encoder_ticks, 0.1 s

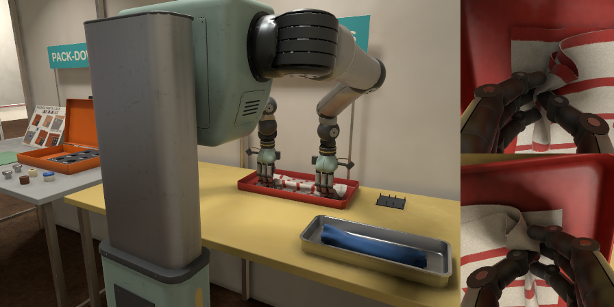R joints 82 11 -114 56 -62 5 -42, 644 -120 834, 6 0 -100, -100 -2 -6, 0, tips 0 -8 145, 23 -1 144, 0 9 148, -23 -4 144. L joints 83 11 -116 58 -61 5 -39, 643 124 835, 7 1 -100, 100 1 7, 1, tips 0 9 145, 23 0 145, 0 -9 148, -23 0 144. Torso joints 808. Base. Camera -531 -471 1281, 81 54 -24, 55 -84 -2
2985,2173,748,2688,1347,2100,1569,0,0,-8,145,23,-1,144,0,9,148,-23,-4,144,2995,2176,727,2702,1357,2104,1601,1,0,9,145,23,0,145,0,-9,148,-23,0,144,808,0,0,2048

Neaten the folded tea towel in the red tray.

2985,2176,749,2693,1346,2098,1571,17,0,-20,145,23,16,147,0,18,147,-23,15,147,2995,2178,728,2707,1357,2102,1603,16,0,20,144,23,-17,146,0,-18,146,-23,-18,146,808,0,0,2048
